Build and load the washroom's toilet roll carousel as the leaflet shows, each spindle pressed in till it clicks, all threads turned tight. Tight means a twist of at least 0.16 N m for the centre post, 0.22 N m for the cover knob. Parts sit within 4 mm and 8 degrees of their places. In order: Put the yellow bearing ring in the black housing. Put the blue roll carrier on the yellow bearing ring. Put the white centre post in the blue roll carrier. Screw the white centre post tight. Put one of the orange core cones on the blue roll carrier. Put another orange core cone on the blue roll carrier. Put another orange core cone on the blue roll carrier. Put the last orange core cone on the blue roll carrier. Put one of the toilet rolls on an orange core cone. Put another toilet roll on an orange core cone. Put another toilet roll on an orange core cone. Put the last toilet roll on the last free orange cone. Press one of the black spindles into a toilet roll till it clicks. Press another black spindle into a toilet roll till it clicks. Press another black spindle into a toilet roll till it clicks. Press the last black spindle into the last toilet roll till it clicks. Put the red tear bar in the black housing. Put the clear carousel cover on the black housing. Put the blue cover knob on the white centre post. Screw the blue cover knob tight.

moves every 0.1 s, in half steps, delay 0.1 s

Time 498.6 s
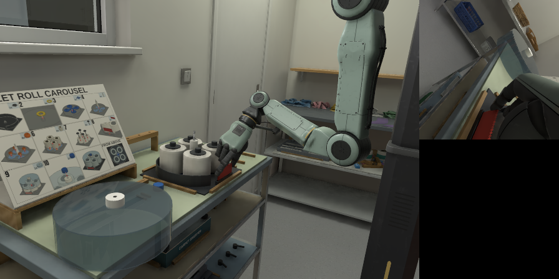C516 R521602515471594518448500415065t519500649i519613650m508553576r486551567e606566472

hold
R499500497503500502500
R500502496507500509500
R503506495508500510500
R502508497
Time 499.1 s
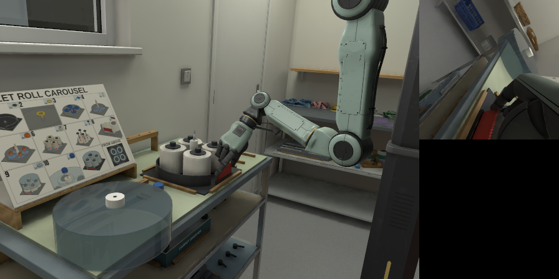C516 R521602515467592521448501415065t519500649i519613650m508553576r486551567e609565469

R500510500
R499512502
R499510502
R500506500
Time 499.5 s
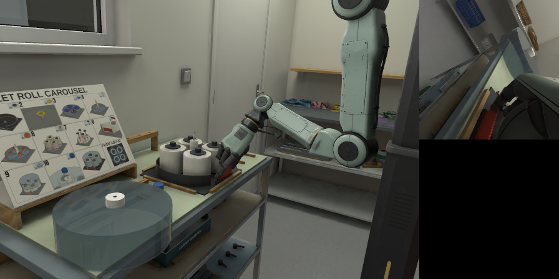C516 R521604514466592522448502415065t519500649i519613650m508553576r486551567e610565469

hold
hold
R500500500
Rt500518501i501483502m500501500
